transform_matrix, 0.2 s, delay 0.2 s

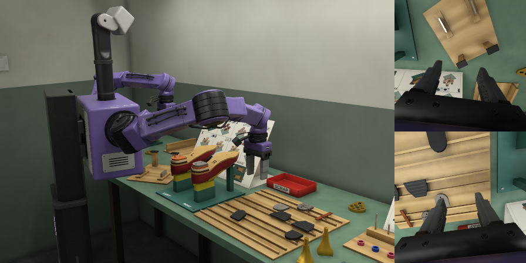R 519 -262 133, 0 0 -100, -25 97 1, 56. L 360 260 211, 0 0 -100, -14 99 0, 68. Base. Camera -201 -1442 621, 37 90 -23, 92 -39 -3
right matrix: -0.969 -0.247 -0.005 0.519 -0.247 0.969 0.005 -0.262 0.004 0.006 -1.000 0.133; gripper: 0.056
left matrix: -0.990 -0.140 0.000 0.360 -0.140 0.990 0.003 0.260 -0.001 0.003 -1.000 0.211; gripper: 0.068
base: 0.000 0.000 0.000

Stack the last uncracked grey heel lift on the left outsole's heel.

right matrix: -0.971 -0.237 0.011 0.581 -0.237 0.972 -0.001 -0.314 -0.011 -0.004 -1.000 0.063
left matrix: -0.990 -0.140 -0.001 0.360 -0.140 0.990 0.003 0.260 0.000 0.003 -1.000 0.211
